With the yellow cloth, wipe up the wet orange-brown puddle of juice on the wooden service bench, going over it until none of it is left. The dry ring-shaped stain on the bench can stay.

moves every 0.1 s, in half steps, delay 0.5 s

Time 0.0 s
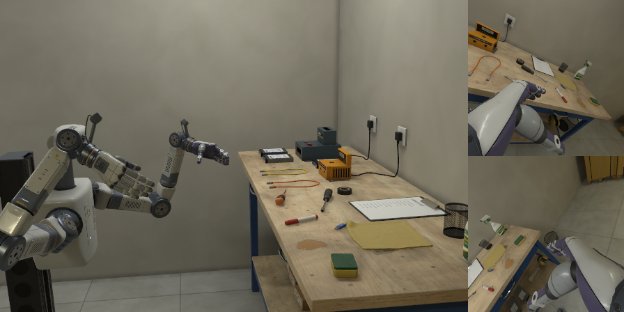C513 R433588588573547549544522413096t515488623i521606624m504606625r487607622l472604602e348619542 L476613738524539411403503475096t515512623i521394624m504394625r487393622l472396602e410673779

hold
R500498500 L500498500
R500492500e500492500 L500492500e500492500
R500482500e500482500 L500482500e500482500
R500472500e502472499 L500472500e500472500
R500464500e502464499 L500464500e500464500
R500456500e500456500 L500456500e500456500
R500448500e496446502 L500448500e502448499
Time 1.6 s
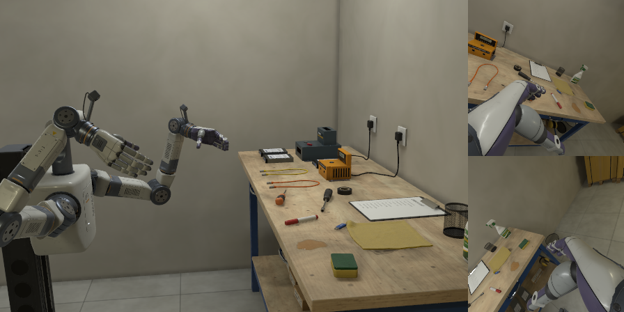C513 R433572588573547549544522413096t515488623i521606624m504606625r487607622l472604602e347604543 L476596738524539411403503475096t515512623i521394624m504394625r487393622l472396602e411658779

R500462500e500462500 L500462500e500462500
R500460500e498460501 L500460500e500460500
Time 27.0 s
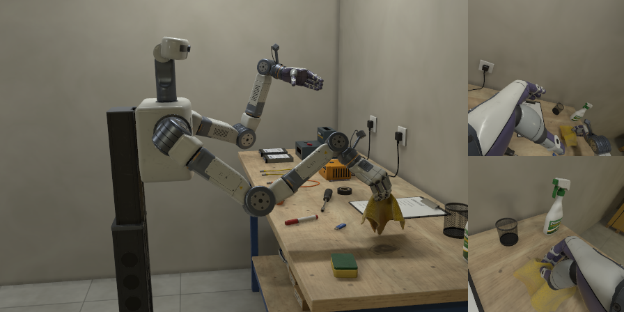C513 R619621636539589522559495419000t516545621i519561626m504558625r488553620l473555609e516620621 L573538745523539411403503476096t515512623i521394624m504394625r487393622l472396602e508599787

R507520501
R516544502
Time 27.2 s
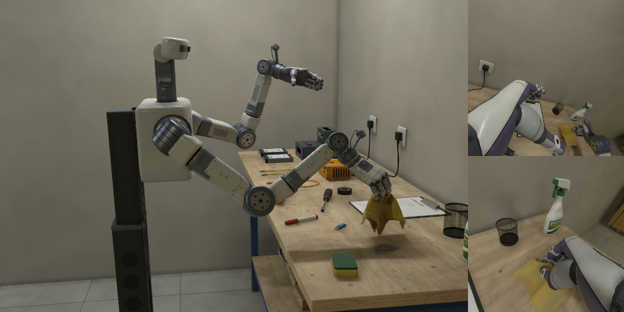C513 R619621636539589522559495419000t516545621i519561626m504558625r488553620l473555609e516620621 L573538745523539411403503476096t515512623i521394624m504394625r487393622l472396602e508599787

R524572500
R529584500e494508496
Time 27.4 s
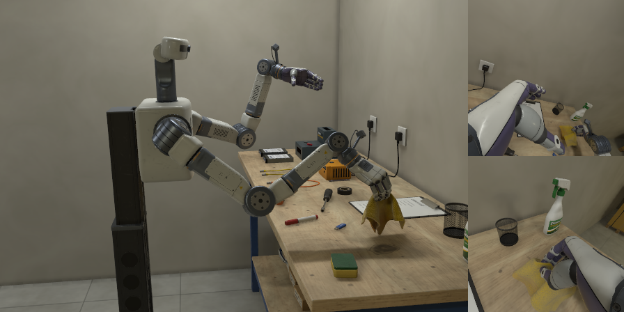C513 R619621636539589522559495419000t516545621i519561626m504558625r488553620l473555609e516620621 L573538745523539411403503476096t515512623i521394624m504394625r487393622l472396602e508599787

R524590500e494506485
R517584499e493506488
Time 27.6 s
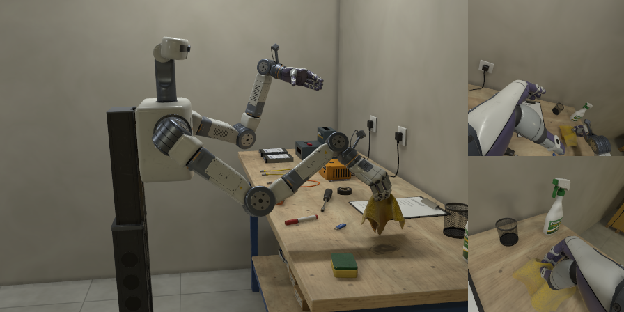C513 R619621636539589522559495419000t516545621i519561626m504558625r488553620l473555609e516620621 L573538745523539411403503476096t515512623i521394624m504394625r487393622l472396602e508599787

R508570499
R502556499
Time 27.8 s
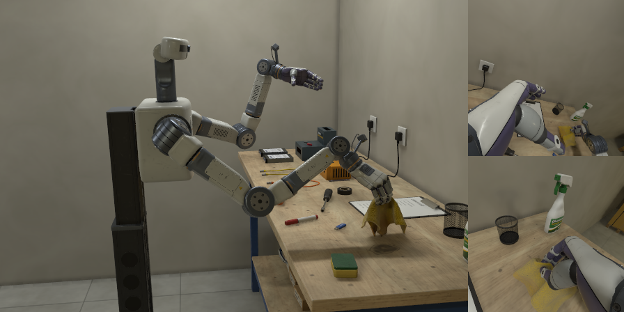C513 R621626636539589522559495419000t516545621i519561626m504558625r488553620l473555609e516621622 L573538745523539411403503476096t515512623i521394624m504394625r487393622l472396602e508599787

R500534500
hold
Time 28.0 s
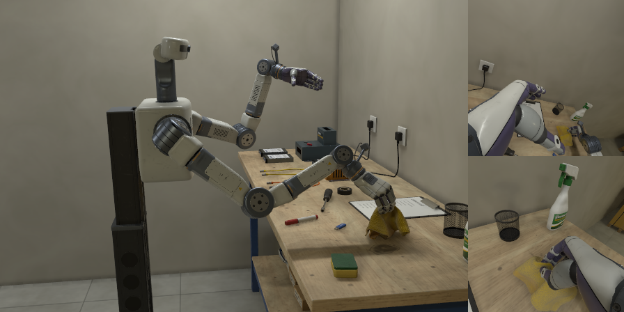C513 R623635637539589522559495419000t516545621i519561626m504558625r488553620l473555609e515622622 L573538745523539411403503476096t515512623i521394624m504394625r487393622l472396602e508599787

hold
hold
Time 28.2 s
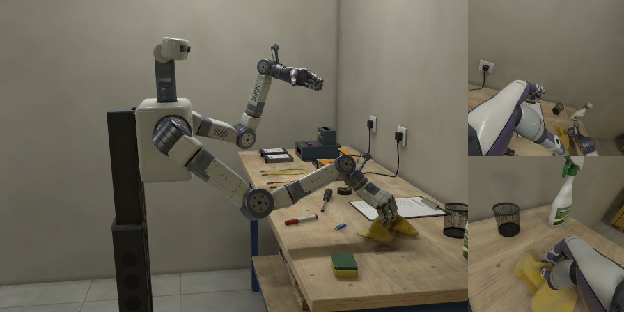C513 R625642636539589522559495419000t516545621i519561626m504558625r488553620l473555609e514622620 L573538745523539411403503476096t515512623i521394624m504394625r487393622l472396602e508599787

R500494500t502517492i501483494m500495498r500502501l499503500
R500490500t500497500i502499498m500507500r500513502l498513502
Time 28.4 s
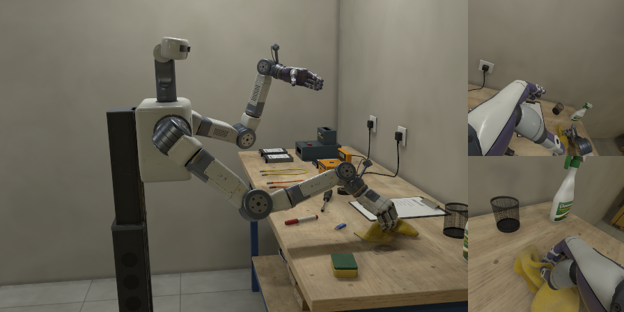C513 R625647636539589522559495419000t516545621i519561626m504558625r488553620l473555609e513623621 L573538745523539411403503476096t515512623i521394624m504394625r487393622l472396602e508599787

R501482502t499474504i502516500m500516501r500520502l500523501
R500478500t498465504i501521500m501520501r500523501l500522500
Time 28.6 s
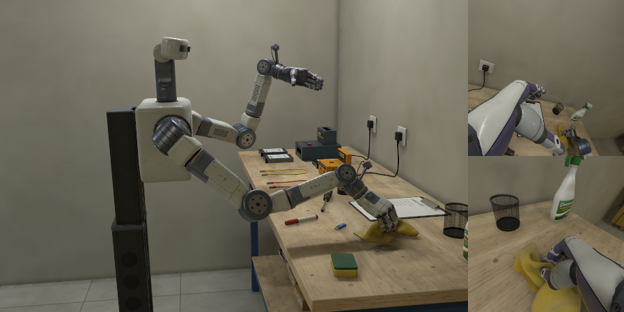C513 R625648636539589522559495419000t516545621i519561626m504558625r488553620l473555609e513624621 L573538745523539411403503476096t515512623i521394624m504394625r487393622l472396602e508599787

R498468501t499467502i500521500
R496460500t500484500i500510500m500511500r500511500l501510498
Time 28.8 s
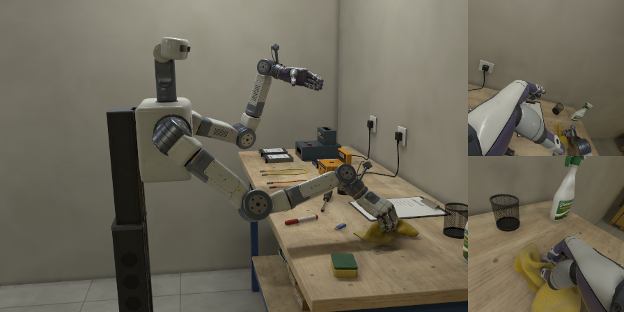C513 R625648636539589522559495419000t516545621i519561626m504558625r488553620l473555609e513624621 L573538745523539411403503476096t515512623i521394624m504394625r487393622l472396602e508599787

R491444500t500495499
R487430499r500504500
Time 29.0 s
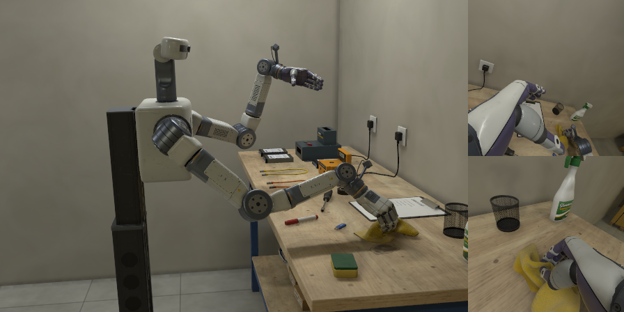C513 R625647636539589522559495419003t516544621i521562625m504561625r487560621l471563611e513624621 L573538745523539411403503476096t515512623i521394624m504394625r487393622l472396602e508599787

R478420499t500501500l500501500
R469418498500498500500e505488482
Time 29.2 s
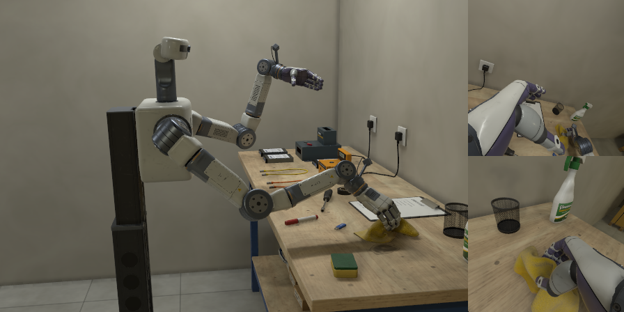C513 R625645636539589522559495419042t515520625i521577626m504575626r487575622l472578611e514623621 L573538745523539411403503476096t515512623i521394624m504394625r487393622l472396602e508599787

R455420498e501494478
R445424498e497498477
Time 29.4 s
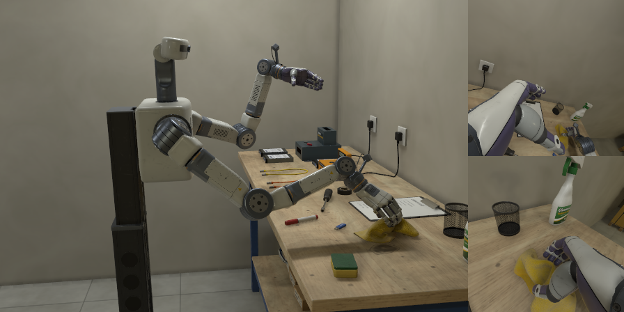C513 R624641636539589523559495419057t515510624i521583626m504581626r487581622l472583610e514623621 L573538745523539411403503476096t515512623i521394624m504394625r487393622l472396602e508599787

R443434499499498503500
R445444498
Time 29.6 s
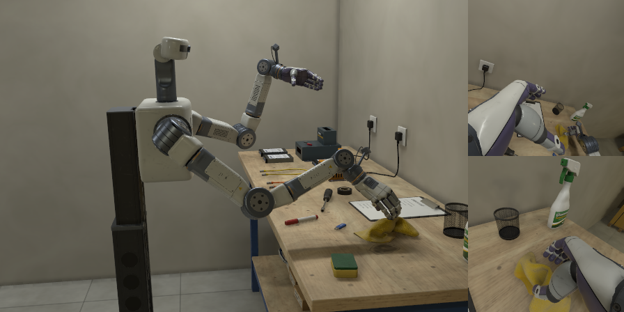C513 R623634636539589522558495419058t515510624i521583626m504583626r487583622l473586609e515622620 L573538745523539411403503476096t515512623i521394624m504394625r487393622l472396602e508599787

R458458499499498503500
R470470500
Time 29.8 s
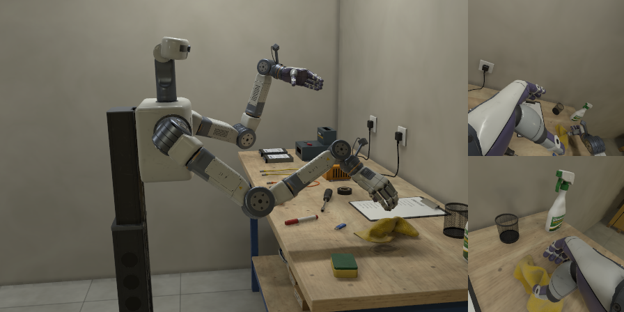C513 R620626636539589523559495419058t515511624i521583626m504583626r487583622l473586609e515621619 L573538745523539411403503476096t515512623i521394624m504394625r487393622l472396602e508599787

R485484500
hold
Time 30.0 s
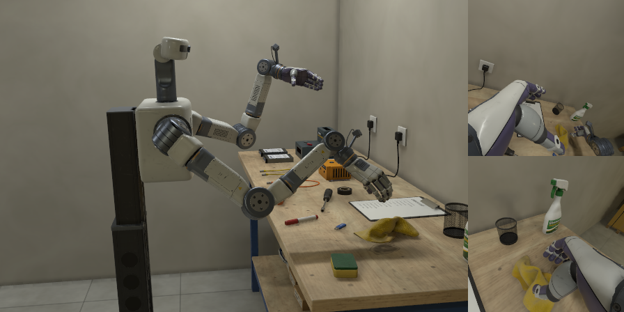C513 R614619636539589523559494420058t515511624i521583626m504583626r487583622l473586609e515621617 L573538745523539411403503476096t515512623i521394624m504394625r487393622l472396602e508599787

hold
hold
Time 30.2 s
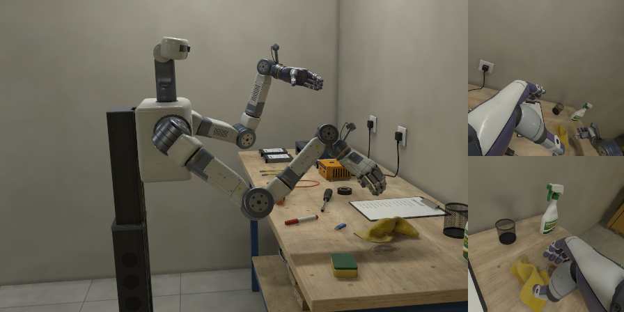C513 R609613636539589523560494420058t515511624i521583626m504583626r487583622l473586609e515621615 L573538745523539411403503476096t515512623i521394624m504394625r487393622l472396602e508599787

hold
hold
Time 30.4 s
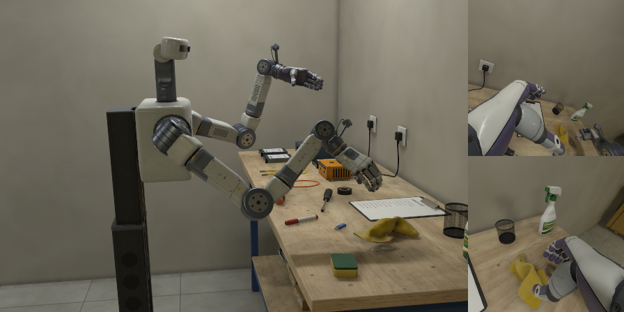C513 R606611636538590523560494420058t515511624i521583626m504583626r487583622l473586609e514621615 L573538745523539411403503476096t515512623i521394624m504394625r487393622l472396602e508599787

hold
hold
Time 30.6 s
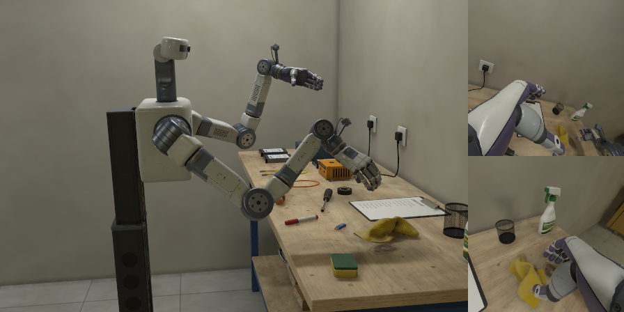C513 R606611636538590523560495420058t515511624i521583626m504583626r487583622l473586609e514620615 L573538745523539411403503476096t515512623i521394624m504394625r487393622l472396602e508599787

hold
hold
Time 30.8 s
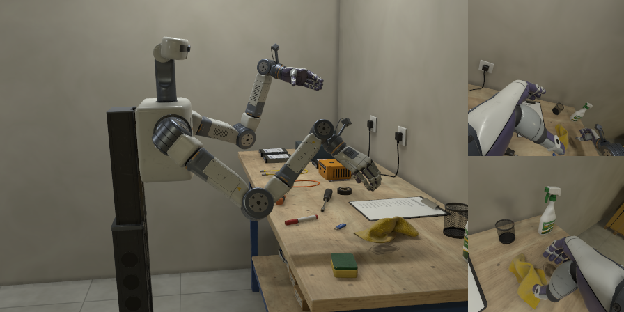C513 R606611636538590523560495420058t515511624i521583626m504583626r487583622l473586609e514620615 L573538745523539411403503476096t515512623i521394624m504394625r487393622l472396602e508599787

hold
hold
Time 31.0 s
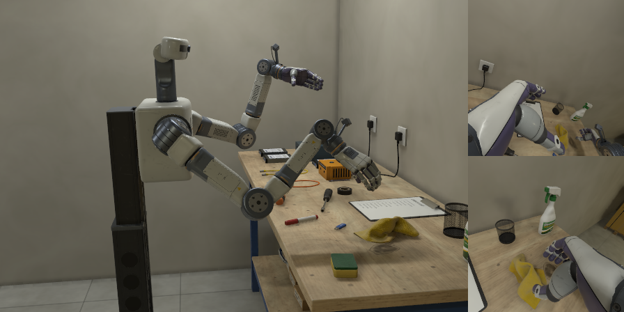C513 R606611636538590523560495420058t515511624i521583626m504583626r487583622l473586609e514620615 L573538745523539411403503476096t515512623i521394624m504394625r487393622l472396602e508599787

hold
hold
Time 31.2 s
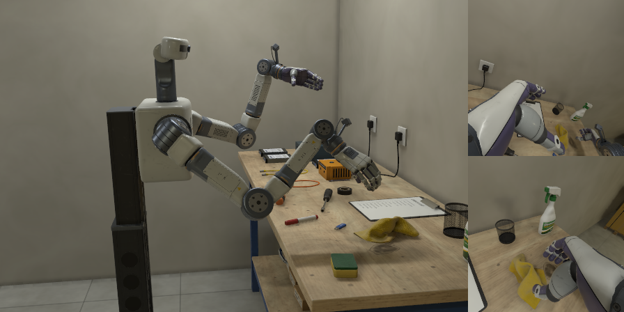C513 R606611636538590523560495420058t515511624i521583626m504583626r487583622l473586609e514620615 L573538745523539411403503476096t515512623i521394624m504394625r487393622l472396602e508599787

hold
hold
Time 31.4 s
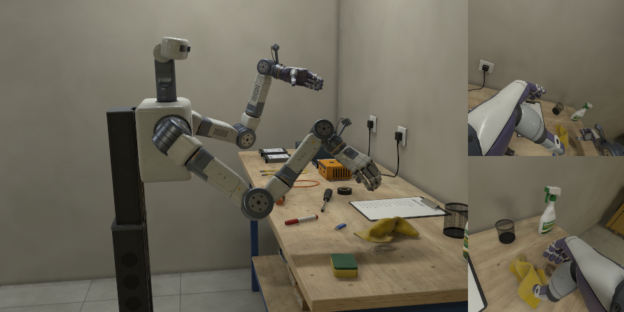C513 R606611636538590523560495420058t515511624i521583626m504583626r487583622l473586609e514620615 L573538745523539411403503476096t515512623i521394624m504394625r487393622l472396602e508599787

hold
hold
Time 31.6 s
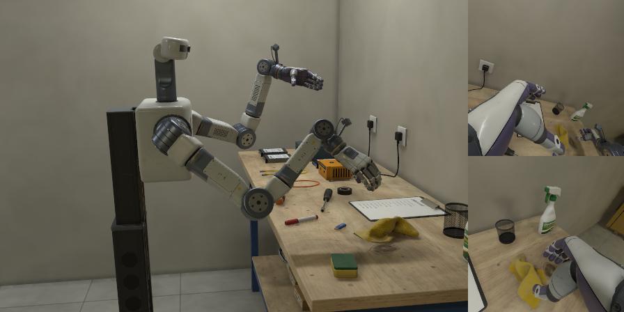C513 R606611636538590523560495420058t515511624i521583626m504583626r487583622l473586609e514620615 L573538745523539411403503476096t515512623i521394624m504394625r487393622l472396602e508599787

hold
hold
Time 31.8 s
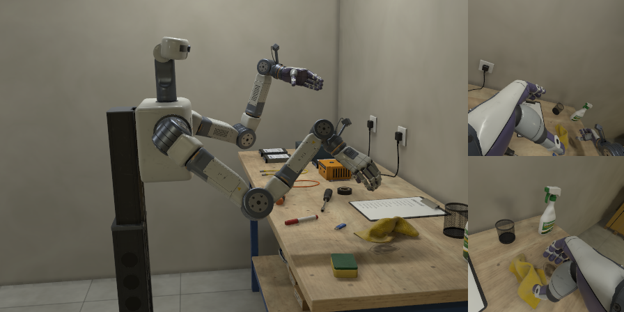C513 R606611636538590523560495420058t515511624i521583626m504583626r487583622l473586609e514620615 L573538745523539411403503476096t515512623i521394624m504394625r487393622l472396602e508599787

done
